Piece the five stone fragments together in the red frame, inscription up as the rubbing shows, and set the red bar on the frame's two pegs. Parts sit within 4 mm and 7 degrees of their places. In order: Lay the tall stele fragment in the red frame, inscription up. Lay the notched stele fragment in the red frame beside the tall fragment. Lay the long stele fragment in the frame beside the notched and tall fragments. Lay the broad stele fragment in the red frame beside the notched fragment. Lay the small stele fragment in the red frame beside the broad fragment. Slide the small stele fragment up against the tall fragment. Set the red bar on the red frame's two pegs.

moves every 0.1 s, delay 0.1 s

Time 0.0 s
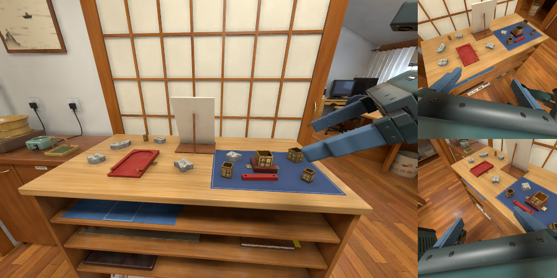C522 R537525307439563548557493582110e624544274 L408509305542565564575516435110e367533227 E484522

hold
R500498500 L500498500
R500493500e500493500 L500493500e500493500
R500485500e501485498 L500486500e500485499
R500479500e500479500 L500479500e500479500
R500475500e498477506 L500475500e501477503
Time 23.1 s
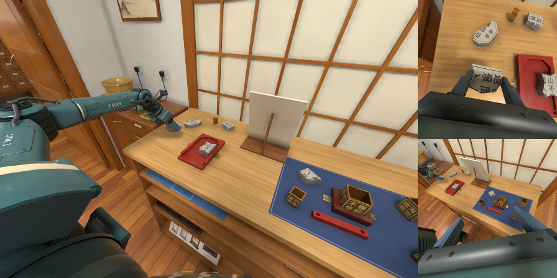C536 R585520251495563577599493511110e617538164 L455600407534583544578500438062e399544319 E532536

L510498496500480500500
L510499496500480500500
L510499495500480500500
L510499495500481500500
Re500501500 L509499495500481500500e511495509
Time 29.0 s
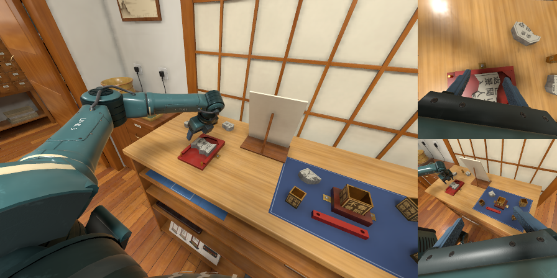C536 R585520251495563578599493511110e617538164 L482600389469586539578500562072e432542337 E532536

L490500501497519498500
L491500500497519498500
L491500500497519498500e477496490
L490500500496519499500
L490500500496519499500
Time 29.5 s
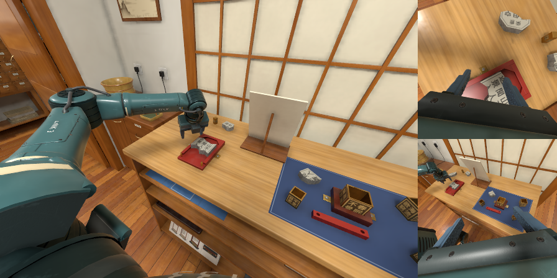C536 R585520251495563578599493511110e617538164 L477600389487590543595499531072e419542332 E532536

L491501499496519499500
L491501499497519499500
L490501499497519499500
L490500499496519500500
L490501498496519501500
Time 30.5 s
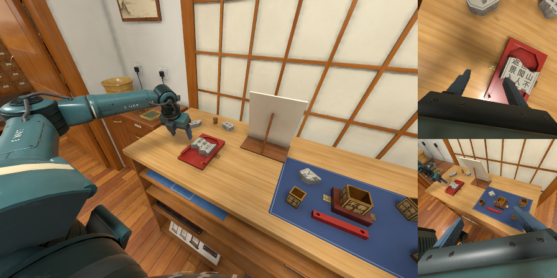C536 R585520251495563578599493511110e617538164 L466601388513595530592499462072e403542322 E532536

L489501498497519502500
L489502498497519502500
L489501498497519502500
L489501498497519502500
L489502498498519502500
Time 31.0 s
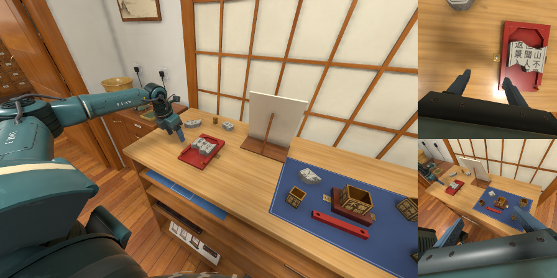C536 R585520251495563578599493511110e617538164 L460601387518597519574499432072e401543320 E532536

L489502498498519503500
L488502498498519503500
L488502498498519503500
L488502498498519503500
L489501498499519503500
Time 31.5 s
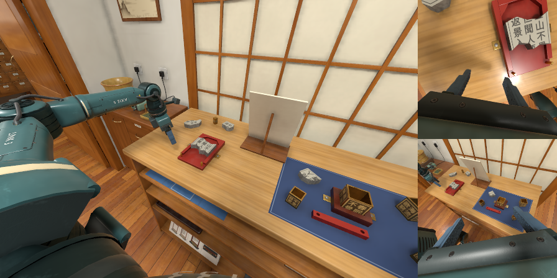C536 R585520251495563578599493511110e617538164 L454603386518598508546499411072e400543320 E532536

Re500501500 L488502499499519503500e501496501
L488502499499519504500
L489501499499518503500
L491502499500515503500
L494501499500508502500
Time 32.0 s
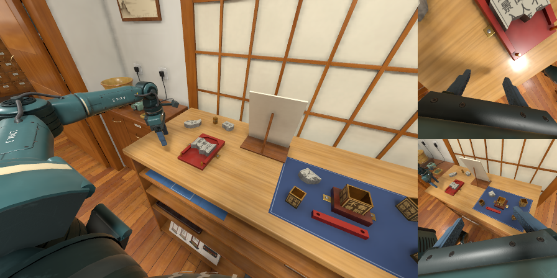C536 R585520251495563578599493511110e617538164 L448603385514599501513499401072e401542321 E532536

hold
L500500500500500500500
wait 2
B499503495
B499508487
B498513477
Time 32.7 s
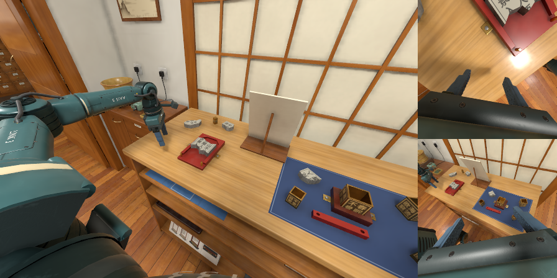C536 R585520251495563578599494511110e617538164 L447603385512599501509500400072e401542321 E532536

B498519468
B498524460
B498528453
B497531447
B497534442
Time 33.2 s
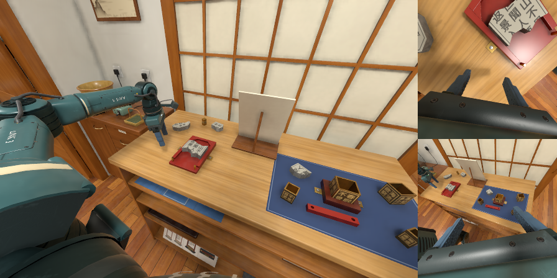C536 R585520251495563578599493511110e617538164 L447603385512599501509500400072e401542321 E532536

B497536439
B498537436
B498537436
B498536438
B497534441
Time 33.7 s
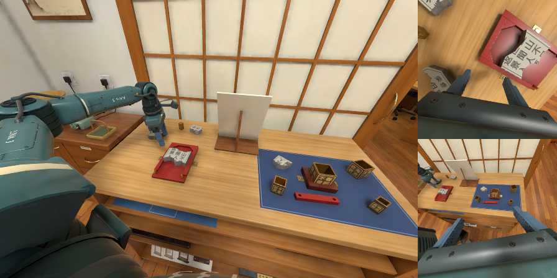C536 R585520251495563578599493511110e617538164 L447603385512599501509500400072e401542321 E532536

B497532445
B497529450
B498525456
B498521464
B499516473
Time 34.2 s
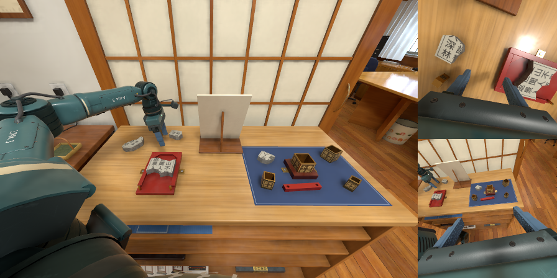C536 R585520251495563578599493511110e617538164 L447604385512599501509499400072e401542321 E532536

B499510483
B499504492
hold
hold
hold
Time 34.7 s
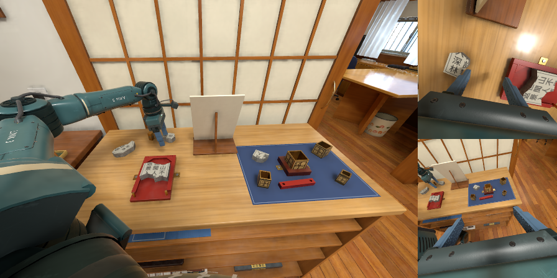C536 R585520251495563578599493511110e617538164 L447603385512599501509500400072e401542321 E532536

hold
hold
L482498495500507501538
L463496491500513502500
L451496490500517503500
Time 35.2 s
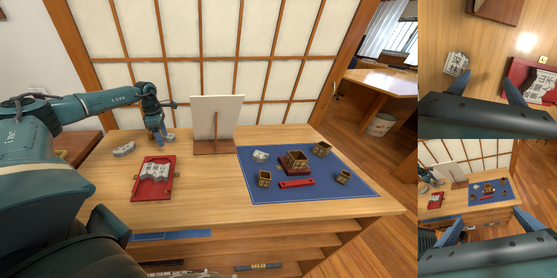C536 R585520251495563578599494511110e617538164 L444603384511599500505500400075e399542319 E532536

L448497493501518503500
L448499498501518504500
L450501502501518504500
L453503507501519503500
L456504511501518503500
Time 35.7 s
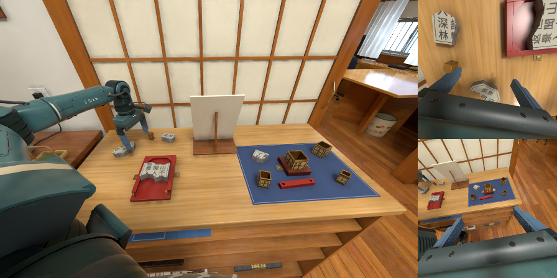C536 R585520251495563578599493511110e617538164 L417602381505600499473500404110e391543311 E532536

L464504512501515503500
L474503512501512502500
L486502508501507501500
hold
L499500500
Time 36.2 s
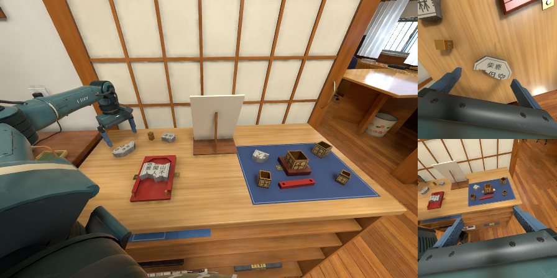C536 R585520251495563578599493511110e617538164 L400604387501600499450500413110e393543312 E532536

hold
L500501499
L500510494501500501500
L499519489501501501500
L499520490
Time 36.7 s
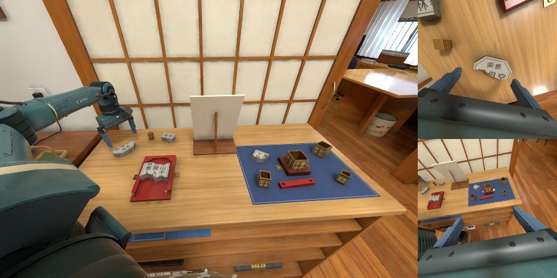C536 R585520251495563578599493511110e617538164 L400605386500600500450500414110e392543311 E532536

L500517494
L501516497
L500514499
L500508500
L500503500
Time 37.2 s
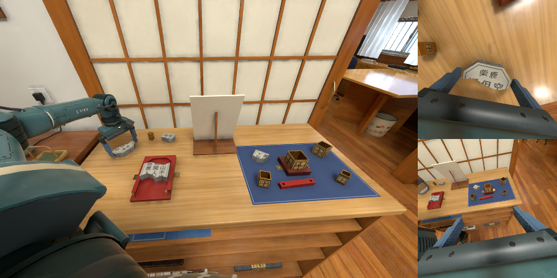C536 R585520251495563578599493511110e617538164 L400615382500600500449500414110e390544309 E532536

hold
hold
L500500500500500500460
L500500500500500500460
L500500500500500500460
L500500500500500500460
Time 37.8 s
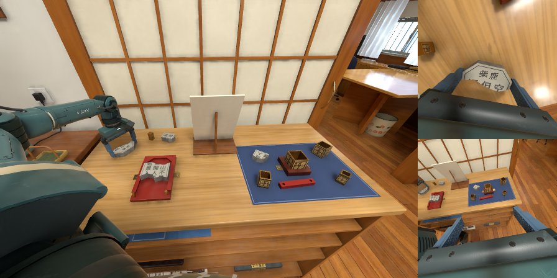C536 R585520251495563578599493511110e617538164 L400615382500600500449500414099e390544309 E532536

L500500500500500500490
L500500500500500500490
L500500500500500500490
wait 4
L500488500
L500475500
L501466500500496500500
L502465499500491500500
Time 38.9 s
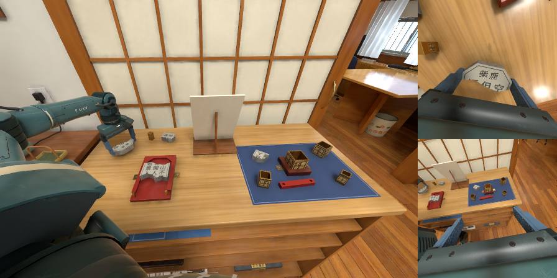C536 R585520251495563577599493511110e617538164 L400611382500600500449500414099e390544309 E532536

L503476500500487500500
L504489501500483500500
L505496501499481500500
L506498501499482500500
L507498500500482500500
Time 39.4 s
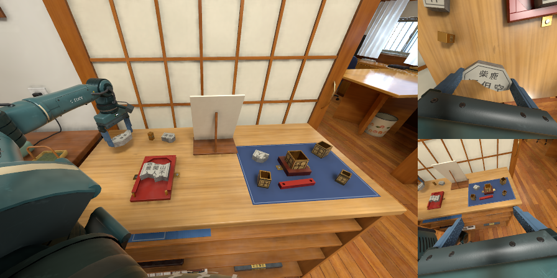C536 R585520251495563578599493511110e617538164 L402600383500600500473500404099e390543308 E532536

L507498499500481500500
L508497498500481500500
L509497498500482500500
L510498498500482500500
L510498497500481500500
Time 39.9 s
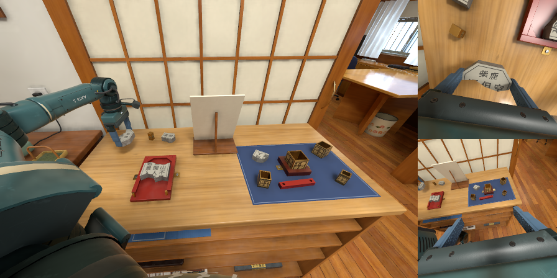C536 R585520251495563578599493511110e617538164 L406599382500600500507500400099e390543309 E532536

L511498497500482500500
L511498496500482500500
L512499495500481499500
L512499495500481499500
L513498495500482500500
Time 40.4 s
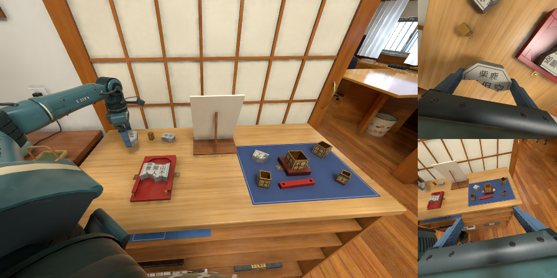C536 R585520251495563578599493511110e617538164 L412599381500600501541501409099e389543308 E532536

L514498494500482500500
L515499493500481500500
L514499492500481500500
L515499491500482500500
L515499491500482500500
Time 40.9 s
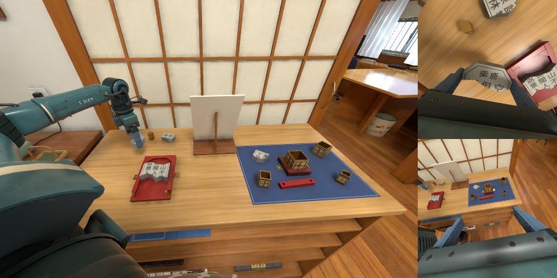C536 R585520251495563578599493511110e617538164 L419599377500600501569501428099e389543308 E532536

L515500490500481500500
L515500490499481500500
L515499489500481500500
L516499488500482500500
L515500488500482500500
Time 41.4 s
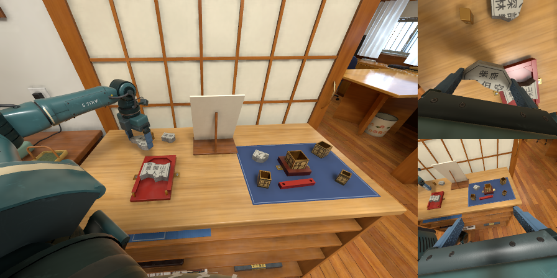C536 R585520251495563577599493511110e617538164 L428599372500600501590501456099e389543307 E532536

L515500487500481500500
L516500486500481500500
L516501485500482500500
L516502485500483500500
L517504485500484500500
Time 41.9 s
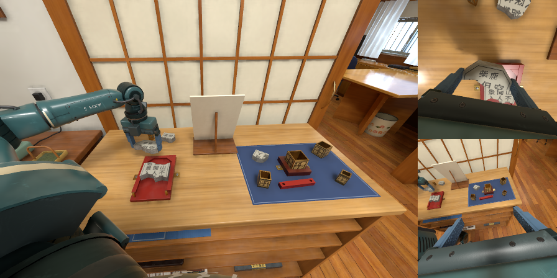C536 R585520251495563578599493511110e617538164 L436600365499600501599501489099e388543307 E532536

L519506485500488500500
L519508487500493500500
L512506492
hold
hold
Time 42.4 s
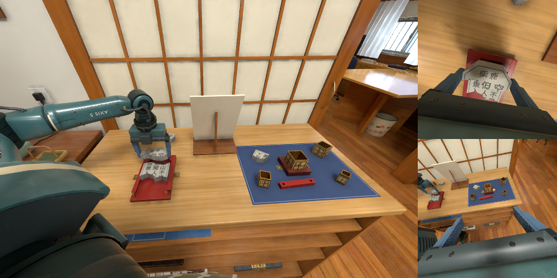C536 R585520251495563577599493511110e617538164 L445603358499600501600501508099e389543308 E532536

hold
L502501501
L504504502500499499500
L503508501
L501511500
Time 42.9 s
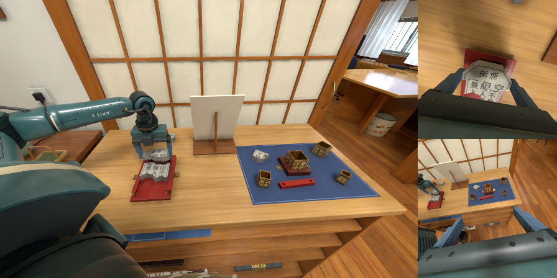C536 R585520251495563578599493511110e617538164 L446604358500600501600500508099e390544308 E532536

L500511498
L501509497
L500506498
L500505499
L500505500
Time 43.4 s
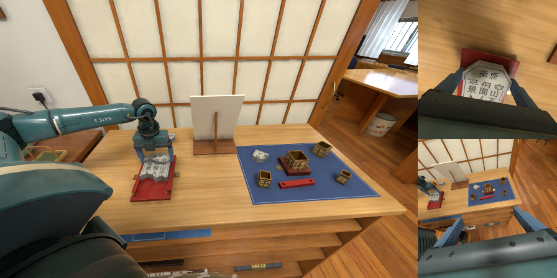C536 R585520251495563578599493511110e617538164 L446609358500600501600500508099e390544309 E532536

L500505500
L500505500
L500504500
L500502500
hold
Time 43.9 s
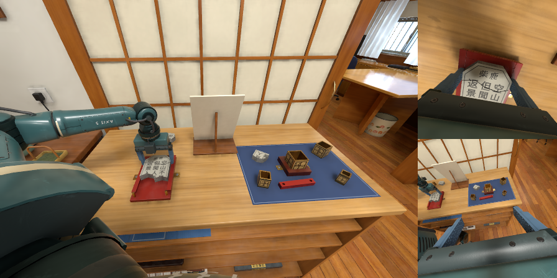C536 R585520251495563578599493511110e617538164 L446612358500600501600500508099e390544309 E532536

L500500500
hold
L500501500500500500510
hold
hold
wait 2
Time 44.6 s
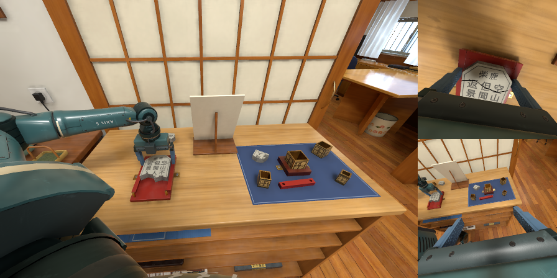C536 R585520251495563578599493511110e617538164 L446613358500600501600500508109e390544309 E532536

hold
L500485500
L500472501500502500460
L500469509500507500460
L500475518500513500463
L500484524499517500500
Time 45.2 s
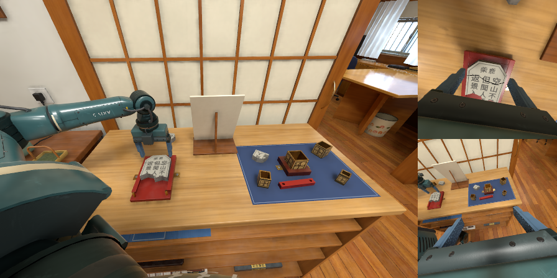C536 R585520251495563578599493511110e617538164 L446602360500600501600500501090e390544309 E532536

L500492525499519500500
L500495525500519500500
L500495524501519500500
L500496523500519500500
L500496522500519500500
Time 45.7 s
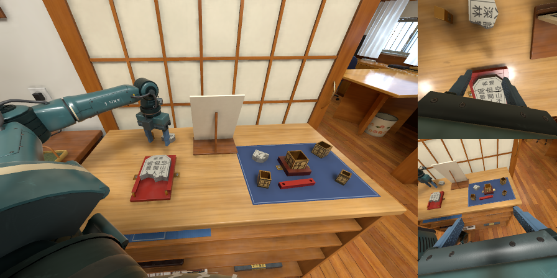C536 R585520251495563578599493511110e617538164 L446598373500600501594500467067e396544316 E532536

L500496521500519500500
L500496520501519500500
L501496519501520499500
L500497519500520499500
L500498518500519500500e512496510
